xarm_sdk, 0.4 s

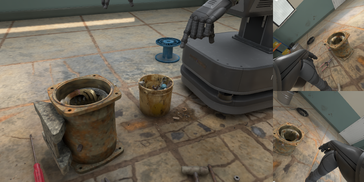R 566 -34 461, 0 0 -100, 100 0 0, 81, tips 13 -10 103, 18 89 104, 3 90 105, -11 90 102, -24 88 86. L 444 311 416, 4 -4 -100, -99 -16 -4, 61, tips 13 11 103, 13 -89 104, 5 -37 62, -9 -34 56, -18 -33 50. Camera 784 814 613, -27 -82 -51, -95 32 -1
right.set_servo_cartesian([566.3, -33.9, 460.9, -179.9, 0.1, 89.9])
right.set_gripper_position(850)
right.move_thumb(12.5, -10.3, 103.3)
right.move_index(17.8, 89.0, 104.3)
right.move_middle(3.3, 89.6, 105.3)
right.move_ring(-10.6, 89.9, 102.2)
right.move_little(-23.7, 87.8, 85.8)
left.set_servo_cartesian([444.1, 310.7, 415.6, -178.0, -2.8, -80.9])
left.set_gripper_position(642)
left.move_thumb(12.7, 10.6, 103.2)
left.move_index(13.0, -88.8, 103.9)
left.move_middle(5.0, -36.9, 62.5)
left.move_ring(-8.5, -33.8, 55.9)
left.move_little(-18.2, -32.6, 50.4)

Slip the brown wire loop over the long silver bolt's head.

right.set_servo_cartesian([566.4, -33.8, 460.9, -179.9, 0.0, 89.9])
left.set_servo_cartesian([468.7, 426.1, 309.6, -180.9, -9.8, -51.8])
left.set_gripper_position(641)
left.move_thumb(12.6, 10.3, 103.3)
left.move_index(13.7, -89.0, 104.3)
left.move_middle(4.7, -36.4, 63.2)
left.move_ring(-8.6, -34.2, 55.7)
left.move_little(-18.1, -32.7, 50.4)
